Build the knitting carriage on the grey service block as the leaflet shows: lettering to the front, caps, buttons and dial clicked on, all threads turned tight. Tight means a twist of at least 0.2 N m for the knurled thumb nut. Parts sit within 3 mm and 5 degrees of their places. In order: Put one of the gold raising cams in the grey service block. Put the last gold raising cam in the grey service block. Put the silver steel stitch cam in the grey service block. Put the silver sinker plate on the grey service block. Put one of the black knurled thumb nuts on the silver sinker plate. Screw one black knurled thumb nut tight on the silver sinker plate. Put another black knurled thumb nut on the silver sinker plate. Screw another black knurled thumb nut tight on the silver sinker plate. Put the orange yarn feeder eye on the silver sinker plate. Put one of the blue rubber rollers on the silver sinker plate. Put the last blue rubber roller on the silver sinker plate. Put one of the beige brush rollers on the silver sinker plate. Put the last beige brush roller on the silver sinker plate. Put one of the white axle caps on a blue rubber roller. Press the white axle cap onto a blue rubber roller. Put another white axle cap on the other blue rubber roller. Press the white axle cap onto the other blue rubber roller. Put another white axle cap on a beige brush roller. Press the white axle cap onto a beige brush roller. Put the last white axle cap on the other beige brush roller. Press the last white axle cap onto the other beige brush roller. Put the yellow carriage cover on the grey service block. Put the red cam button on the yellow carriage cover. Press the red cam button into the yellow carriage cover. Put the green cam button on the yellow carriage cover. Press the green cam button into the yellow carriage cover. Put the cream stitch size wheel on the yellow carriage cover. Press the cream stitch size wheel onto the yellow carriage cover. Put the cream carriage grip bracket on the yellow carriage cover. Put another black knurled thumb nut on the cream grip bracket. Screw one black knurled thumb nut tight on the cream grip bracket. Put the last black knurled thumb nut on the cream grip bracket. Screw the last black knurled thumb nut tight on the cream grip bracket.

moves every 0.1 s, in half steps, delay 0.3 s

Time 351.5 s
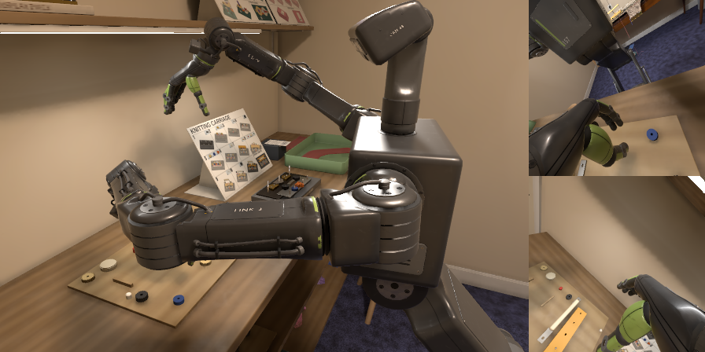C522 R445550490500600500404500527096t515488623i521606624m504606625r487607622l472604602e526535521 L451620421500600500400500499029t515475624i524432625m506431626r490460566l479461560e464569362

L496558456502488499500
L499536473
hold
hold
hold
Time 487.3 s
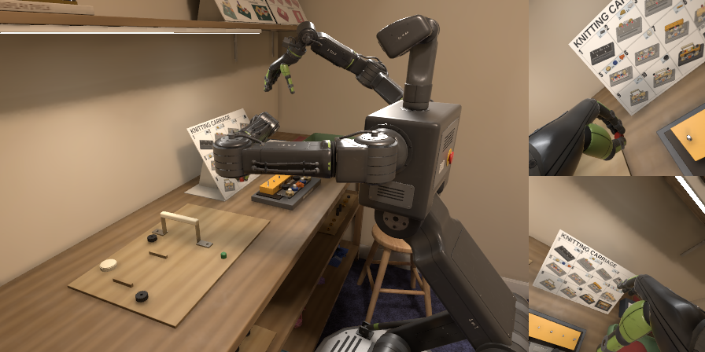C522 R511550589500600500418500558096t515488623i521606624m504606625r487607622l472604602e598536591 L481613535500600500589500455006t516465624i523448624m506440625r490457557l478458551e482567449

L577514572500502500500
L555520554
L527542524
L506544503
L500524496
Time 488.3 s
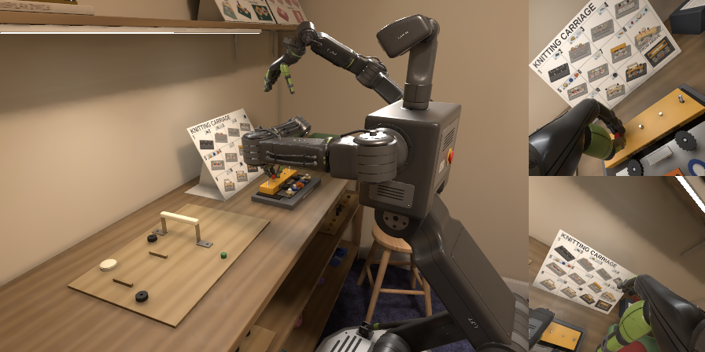C522 R511550589500600500418500558096t515488623i521606624m504606625r487607622l472604602e598536591 L506623561500600500588501453006t516465624i523448625m506440625r490456556l478458551e496573479

L498498497
L499498494t498492498
L500498496
hold
hold
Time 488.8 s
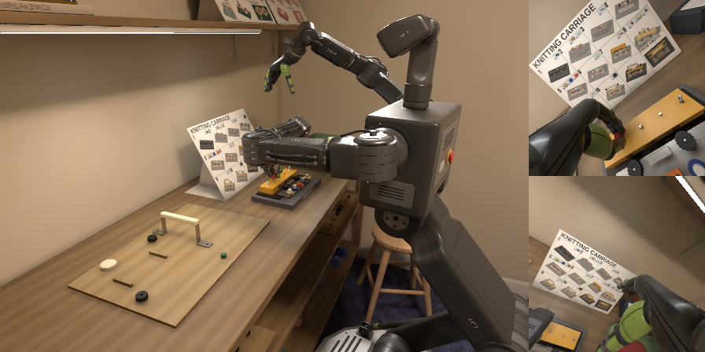C522 R512550589500600500418500558096t515488623i521606624m504606625r487607622l472604602e598536591 L506622561500600500588501453006t516465624i523448625m506440625r490456556l478458551e496573479

L501504497
L502510499500502500500t499495498i501498500m500506497r500501500e501500502
L502512499r500501501l500501501
L501510497r500501502
Lt499495499i500501500m500504499
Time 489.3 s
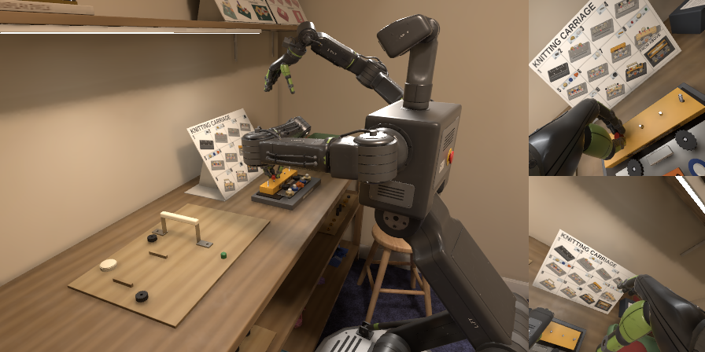C522 R512550589500600500418500558096t515488623i521606624m504606625r487607622l472604602e598536591 L506624561500600500588501453006t515465625i523448625m506440625r490456556l478458551e496573479

Lt499496499r500501502l501501502
Lr500501502
hold
Lt500497499m500503499
L499500498t500499500m500501500
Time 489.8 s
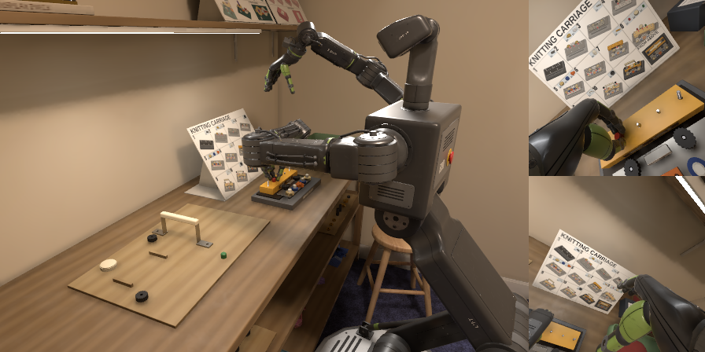C522 R512550589500600500418500558096t515488623i521606624m504606625r487607622l472604602e598536591 L506626561500600500588501452007t515466624i524447625m507440626r490458558l478459553e496573479

L499502498t500501500i500499500m500499500r500500499l500500499
Lt500503500i500496500m500497500
Lt500505500i500494500m500494500
Lt500506500i500490501m500494500r500500502l500500502
L501496497t500503500m500498500l500500503
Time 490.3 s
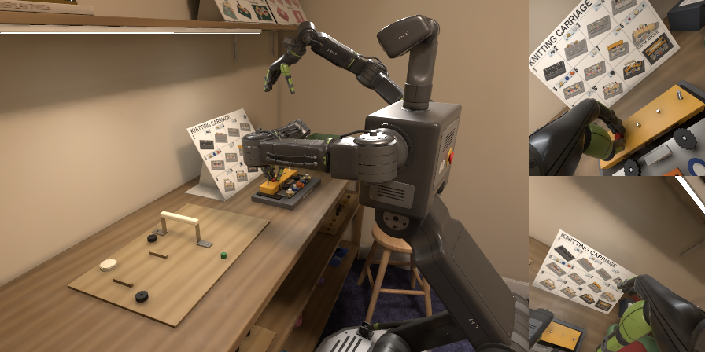C522 R512550589500600500418500558096t515488623i521606624m504606625r487607622l472604602e598536591 L506626561499600500588501452009t515467625i524447625m507439626r490459559l479460553e496574479

L501486497i500494501l500501503
L499476498t500499500r500500502l500500502
L491476500l500500502
L481484504r500500502
L480496505r499500502l500500502
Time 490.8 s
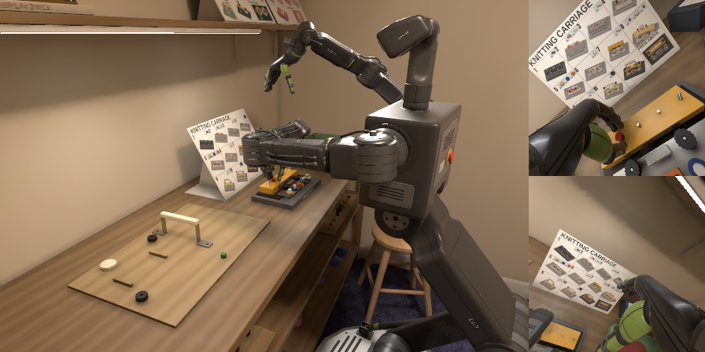C522 R512550589500600500418500558096t515488623i521606624m504606625r487607622l472604602e598536591 L506624561500600500588501452022t515472625i524436626m507435626r490459561l478460556e496573479

L484506504
L491510500r500500502
L499512498
L498518497
L498522497t501497500r500501501l501501501
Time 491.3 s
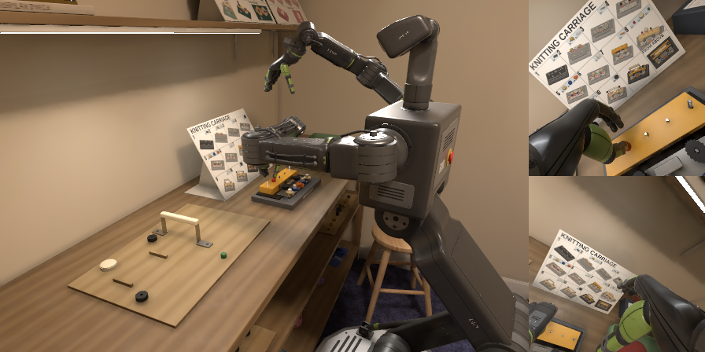C522 R512550589500600500418500558096t515488623i521606624m504606625r487607622l472604602e598536591 L502623563500600500588500452022t515473625i524436626m507435626r490459564l478460558e496572479

Lt501497500
L496522497t502496500r500501501
L497522495t502496499
hold
L500522496
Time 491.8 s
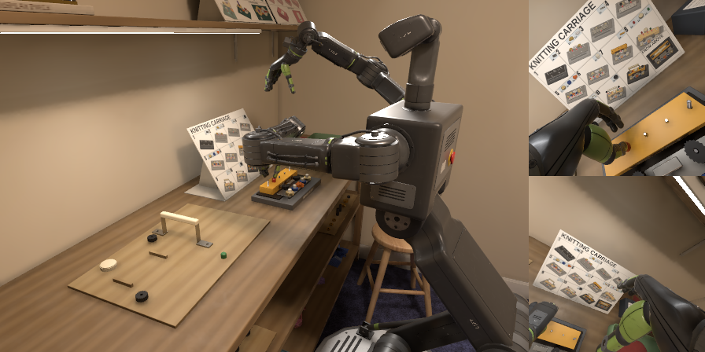C522 R512550589500600500418500558096t515488623i521606624m504606625r487607622l472604602e598536591 L502623563500600501588500452023t514473625i524436626m507435626r490460566l479461560e496573479

Lt502495500
Lt503495500
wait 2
L498512497t504497500i500497500m500498500
L498504497
L496496497t504498500
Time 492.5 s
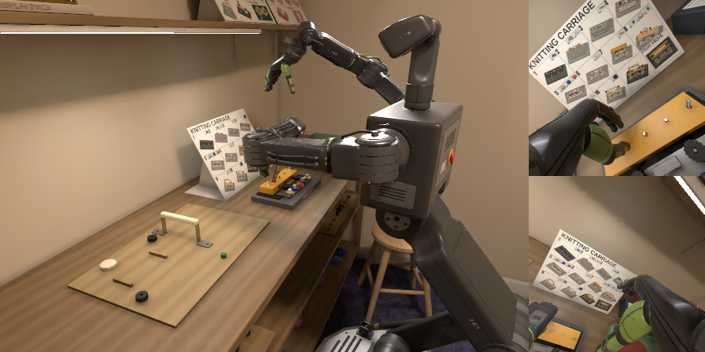C522 R512550589500600500418500558096t515488623i521606624m504606625r487607622l472604602e598536591 L503623563501600500588500452022t514472624i524436626m507435626r490460566l479461560e496573479

L498486492501498502500t504498499e496486497
L494474469501492502500t502499499
L487468441500484500500t498502500
L476476412502474499500t497503501
L470492393500468500500
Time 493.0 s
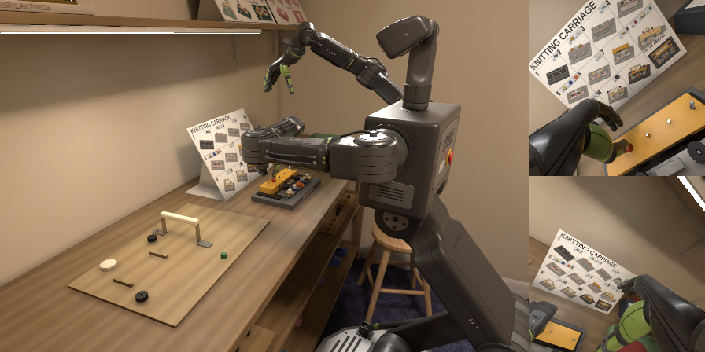C522 R511550590500600500418501558096t515488623i521606624m504606625r487607622l472604602e598536590 L502622562500600500588500453022t518470624i524433626m507433626r490460566l479461560e496572479

L468500385500466500500e466502427
L469500382499466498500e470500421
L470498384499466498500e473492419
Re500500500 L470498384499466498500e476464420
Re499502498 L469500382497466499500e482448418
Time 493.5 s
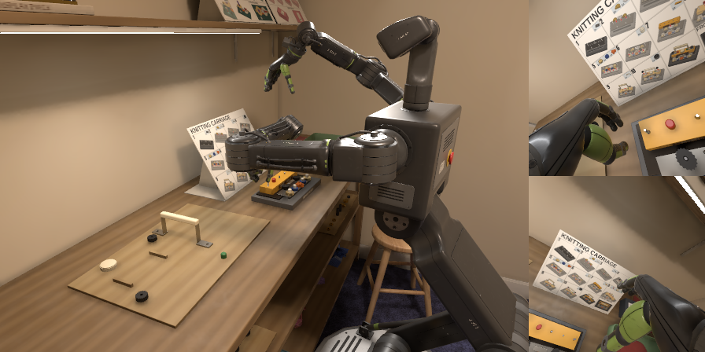C522 R511550589500600500418500558096t515488623i521606624m504606625r487607622l472604602e598536590 L494618536500600501598501478025t515473625i524433626m507433626r490460566l479461560e487570463

L467498383497464499500e489452419
L469498382499464498500e495464413
L469498382499466498500e500468406
L467498383499466498500e507482407
L469500387497466499500e511500405
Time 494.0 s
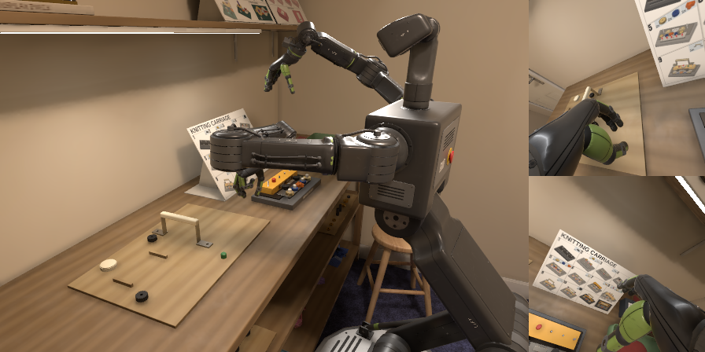C522 R512550589500600500418500558096t515488623i521606624m504606625r487607622l472604602e599535591 L485618506500600501599500510025t515473625i524433626m507433626r490460566l479461560e481562440

L470500384497466499500e519508402
L470498384500464500500e527508400
L470500389500466500500e533508404
L471506395498468501500e536510416
L481526426498478501500
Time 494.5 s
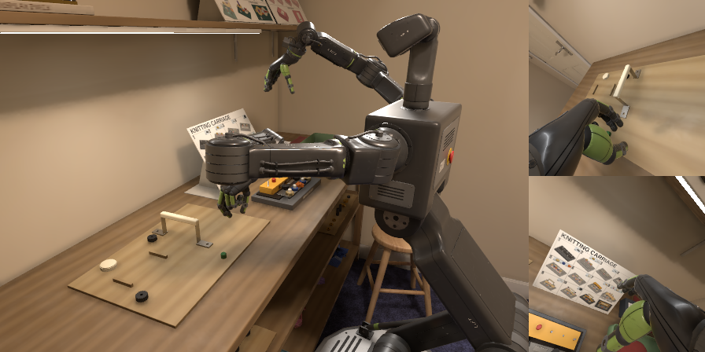C522 R511550589500600500418500558096t515488623i521606624m504606625r487607622l472604602e599535591 L476618474500600502591499541025t515473625i524433626m507433626r490460566l479461560e483559413

L491548459498488501500
L498558485
L503554496500498500500
L503532501
L503508501
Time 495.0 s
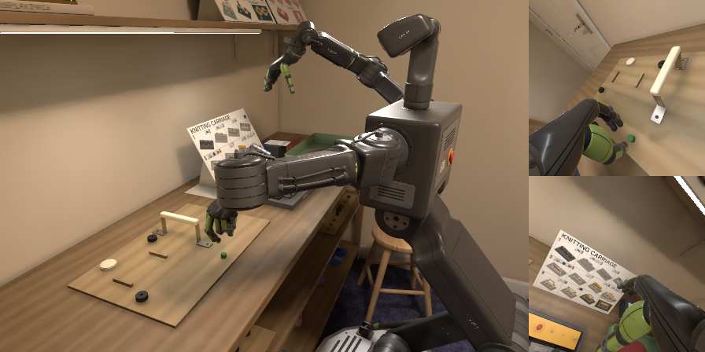C522 R511550589500600500418500558096t515488623i521606624m504606625r487607622l472604602e599536591 L470626454500600502581499559025t515473625i524433626m507433626r490460566l479461560e490562394

hold
hold
hold
hold
L503498501
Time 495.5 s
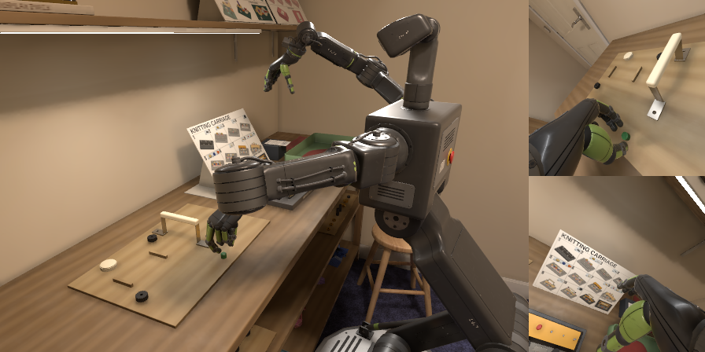C522 R511550589500600500418500558096t515488623i521606624m504606625r487607622l472604602e599536591 L470632454500600502580499559025t515473625i524433626m507433626r490460566l479461560e490565395

L504498503
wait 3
L499508498498500501500
L495520496497500502500
L496524497
L500522500
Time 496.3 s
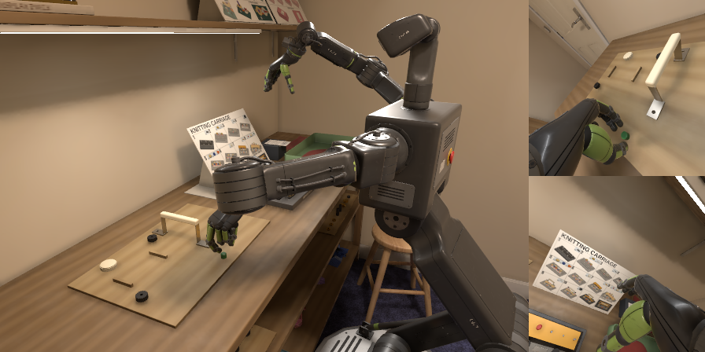C522 R511550589500600500418500558096t515488623i521606624m504606625r487607622l472604602e599536591 L471632455500600502580499559025t515473625i524433626m507433626r490460566l479461560e490565395

L502518499
L503512498
hold
L502504499
L502504499t500501500
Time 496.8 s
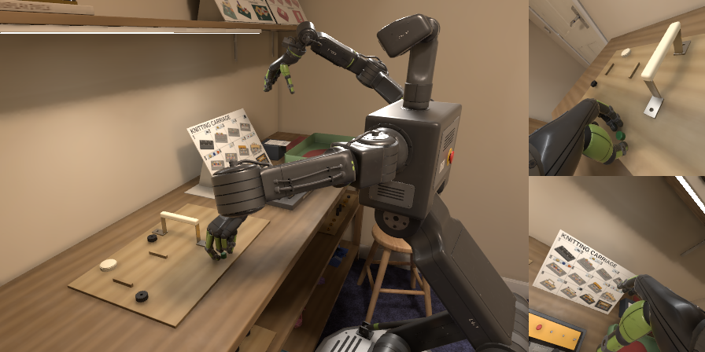C522 R511550589500600500418500558096t515488623i521606624m504606625r487607622l472604602e599536591 L470638454499600500580501559025t515473625i524433626m507433626r490460566l479461560e489567397

Lm499499500
hold
L503500501m499499500
L503498501t500501500
L503496501
Lm501500500
hold
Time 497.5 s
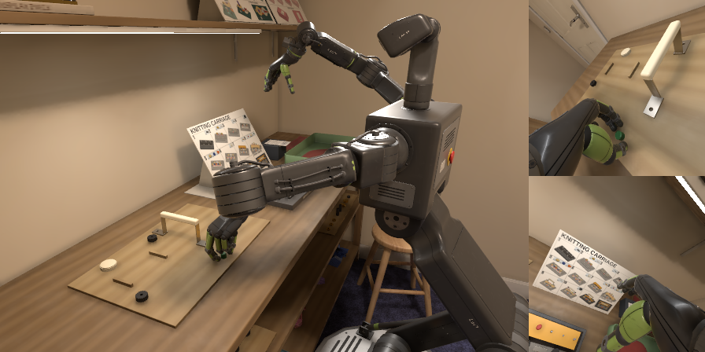C522 R511550589500600500418500558096t515488623i521606624m504606625r487607622l472604602e599536591 L470638454499600500580501559025t515473624i524433626m506432626r490460566l479461560e489568397

hold
L502498499t500494500i500506500m500506500
hold
Li500506500m500506500
Lt500495500i500506500m500506500
Lt500495500i500506500m500506500
Lt500495500i500506500m500506500
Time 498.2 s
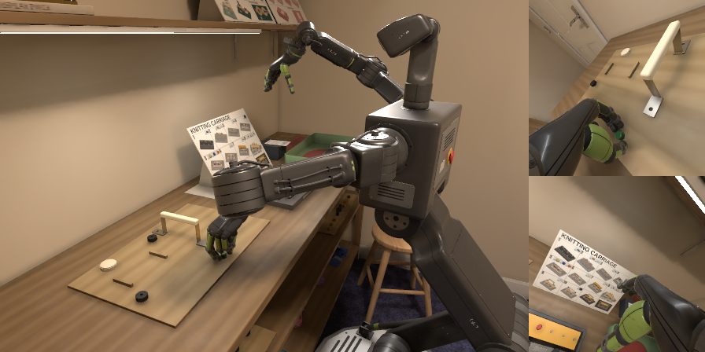C522 R511550589500600500418500558096t515488623i521606624m504606625r487607622l472604602e599536591 L470638454499600500580501559018t515470625i524437626m506436626r490460566l479461560e489568397

Lt500500499i500507499m500501499
Lt500496499i500502499m500503499
Lt501491498i499503499m500505498r500500499l500500499
Lt501488497m500505498r500500497l500500497
Lt501491497i499502499l501500497
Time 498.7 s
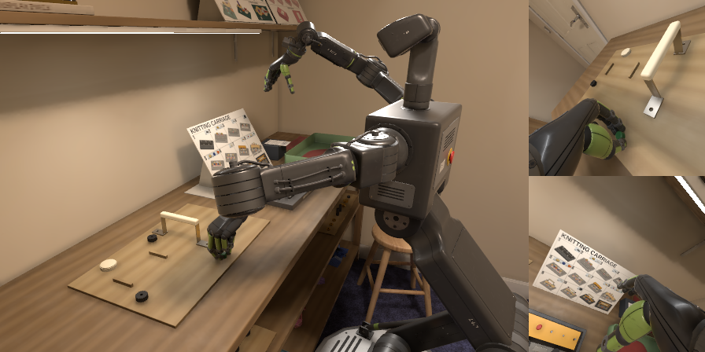C522 R511550589500600500418500558096t515488623i521606624m504606625r487607622l472604602e599536591 L470638454499600500580501559010t515468625i524444626m507441627r490460566l479461560e489567397

Lr500500497
Lt500492498r500500497l501499498
Lm499505498l500500498
hold
L501486511498504501500r500499498l500499498e494492510
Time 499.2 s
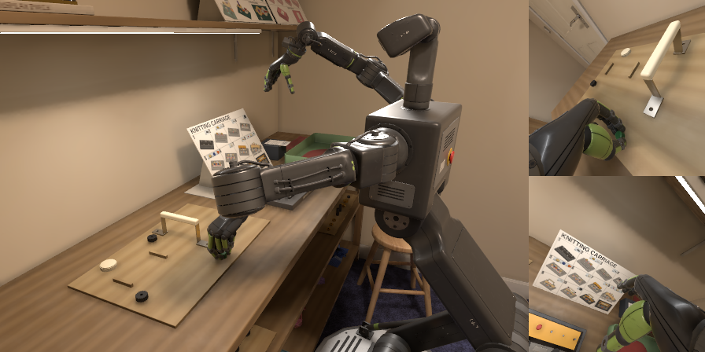C522 R511550589500600500418500558096t515488623i521606624m504606625r487607622l472604602e599536591 L470638454499600500580501559008t515466624i524444625m507441626r490460563l479461557e489568397

L498462529498510501500e489482518
L494456558500518500500e482480538
L488468594500528500500r499499499e472484568
L487478617500536500500e469488584
L492482621501538502500e475492587
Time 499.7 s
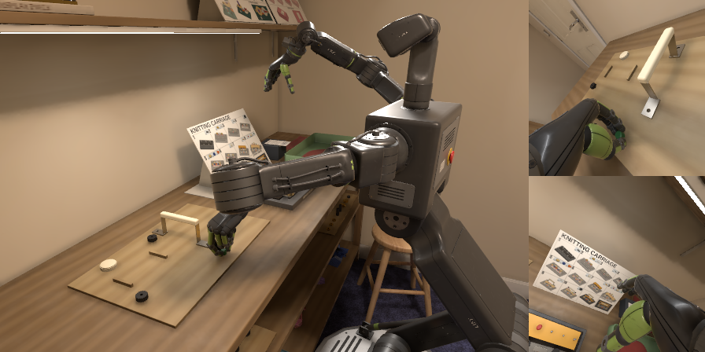C522 R511550589500600500418500558096t515488623i521606624m504606625r487607622l472604602e599535591 L469635457499600500582501557008t515466625i524444625m506441626r490459560l479460554e488566399

L499482622501538502500i499503499r500499499e481492589
L508482621500538500500t500491497m500506497l500500499e486492590
L516482619502538499500t500490497i499504499r500499498l500499498e492490585
L522484618503536501500e498494586
L527484618501534502500r500499498e502496586
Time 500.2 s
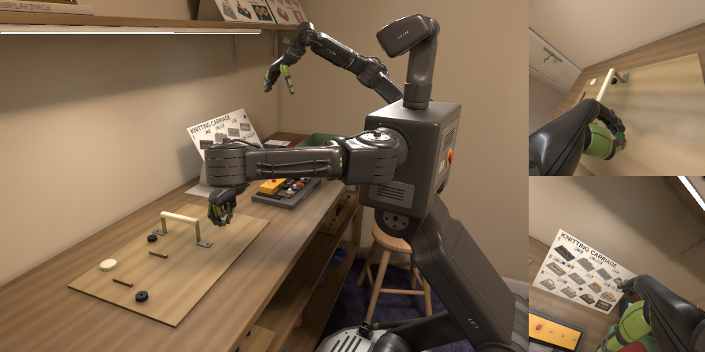C522 R511550589501600500418501558096t515488623i521606624m504606625r487607622l472604602e599536591 L467629487499600500596501528008t515466625i524444625m506441626r490459559l479459553e481563421

L533484617501534502500e509494589
L543484614503534501500e515494588
L550484610502534499500e519496583
L555484607502534499500e523500583
L560484604503534501500e528498578
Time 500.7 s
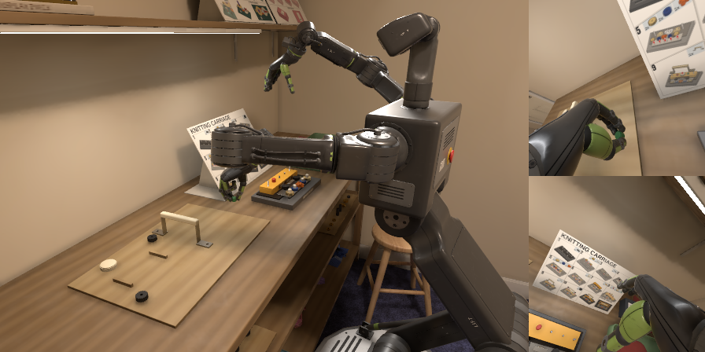C522 R511550589500600500418500558096t515488623i521606624m504606625r487607622l472604602e599535591 L473625520499600500600501494008t515466625i523444626m506441626r490457556l478458552e482560445

L566484603501534502500
L571486598501532502500
L576482595503532501500t500491498m500506498
L579486589502530499500t500490497e547500572
L585486587502530499500e553502571
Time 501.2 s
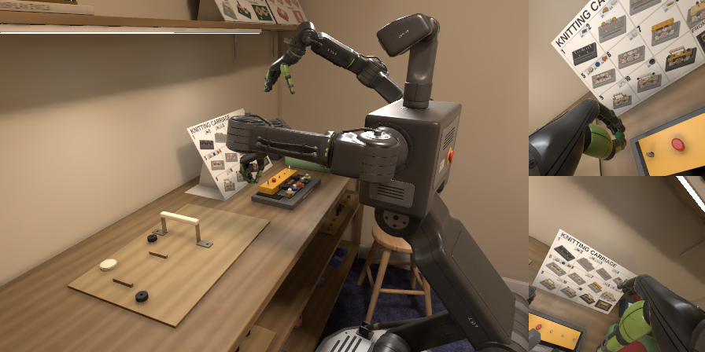C522 R512550589500600500418500558096t515488623i521606624m504606625r487607622l472604602e599536591 L489621549499600500593501463008t515466625i523445626m506441626r490457556l478458551e489560468

L587484586503532501500e553532567
L571498570503526501500e548554553
L543526540503516501500
L519538514
L504518503t500492498
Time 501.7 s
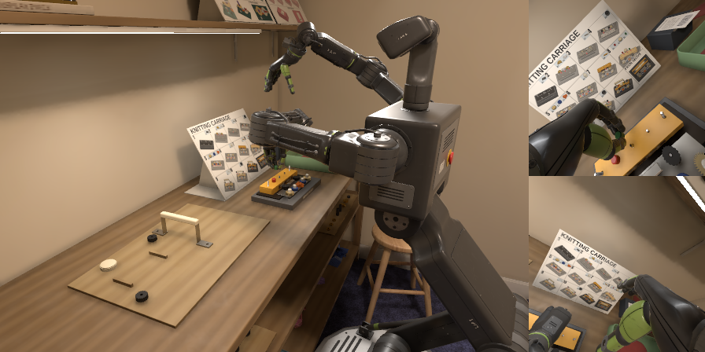C522 R512550589500600500418500558096t515488623i521606624m504606625r487607622l472604602e599536591 L511618575499600500578501437008t515466625i524445626m507441626r490457556l478458551e502562487

L501502497500500500500t500493498i500503499m499506498r500500501
L501496497l500500501
Lr500501501
Lr500501501l501501501
hold
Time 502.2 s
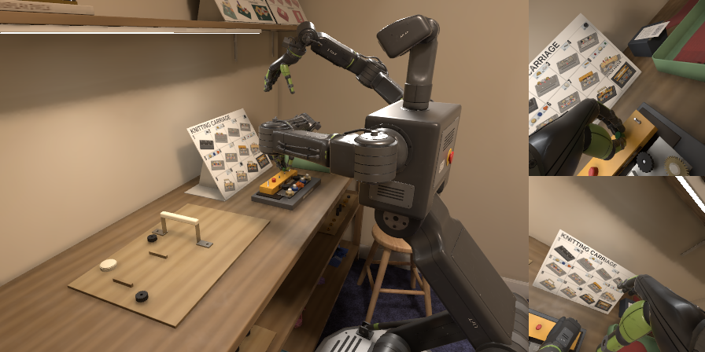C522 R511550589500600500418500558096t515488623i521606624m504606625r487607622l472604602e598536590 L517623581499600500573501432008t515466625i524445626m506441626r490457556l478458551e507569491

hold
L499498494
hold
Lt500492498
hold
Lt500491497
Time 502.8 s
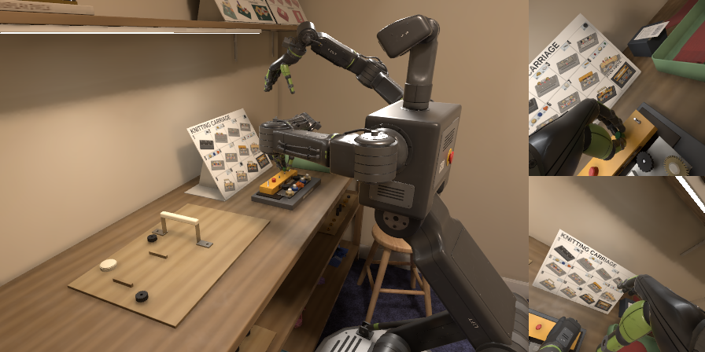C522 R512550589500600500418500558096t515488623i521606624m504606625r487607622l472604602e599536590 L517623581499600500573501432008t515466625i524445626m506442626r490458558l479459553e507569491

Li499503499m500506497
L501502497r500499499
L501508497l500499499
L501510497
L501510497e502518499
hold
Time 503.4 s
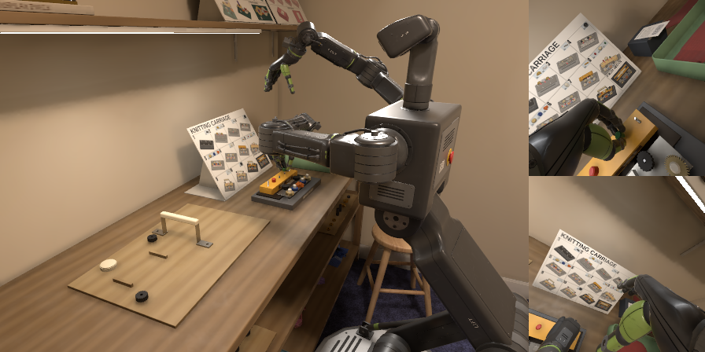C522 R512550589500600500418500558096t515488623i521606624m504606625r487607622l472604602e599536590 L517623581499600500573501432008t515466624i524445626m506442626r490458558l479459553e507569491

L501500497
hold
hold
L501500497t500495499i499502499m500503499
L501502497t500501500i500501500m500501500
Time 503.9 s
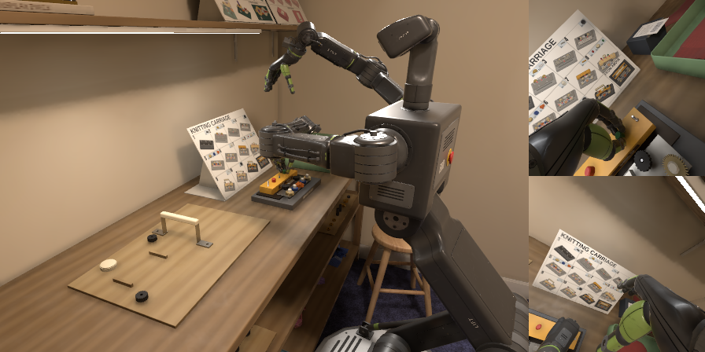C522 R512550589500600500418500558096t515488623i521606624m504606625r487607622l472604602e599536590 L517626581499600500573501432008t515466624i524445626m506442626r490457557l479458552e507572491

Lt500502500i500498500m500498500
Lt500504500i500495500m500496500
Lt500506500i501489500m500492500r500500502l500501501
L501496497i500490500m500494499r500502503l500502503
L501486497t500501500i500495500m500497499r500503504l500501502
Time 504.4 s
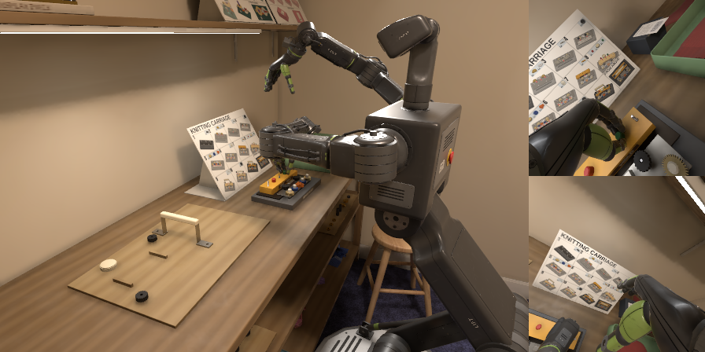C522 R512550589500600500418500558096t515488623i521606624m504606625r487607622l472604602e599536590 L517626581499600500573501432010t515468625i524444626m506441626r490457557l479458552e507572491

L499476498m500500499r500501503l501501505
L491476505r500500502
L484484509r500500502l500501504
L484494511499502498500r500500502
L487502510l500500502
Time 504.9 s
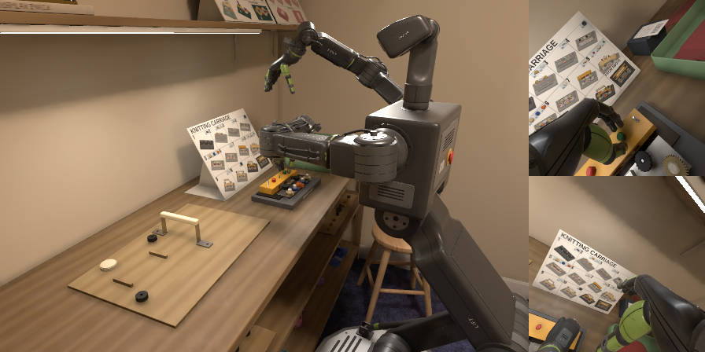C522 R512550589500600500418500558096t515488623i521606624m504606625r487607622l472604602e599536590 L517624581499600500573501432023t515472625i524435626m506434625r490460561l478460555e507571491

L491508505r500500502
L497512499r500500502
L498516497
L498520497r500500501
L496520497t500498499
